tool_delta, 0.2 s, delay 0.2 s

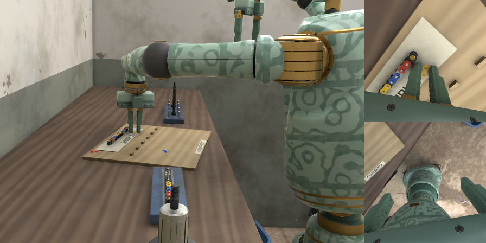R 212 33 1343, 0 100 0, 59 0 81, 110. L -137 332 1252, 0 100 1, 95 0 30, 14. Camera 1205, 1 23 97, 100 -5 0

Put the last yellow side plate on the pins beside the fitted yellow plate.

R500500500 L500500501500500500496
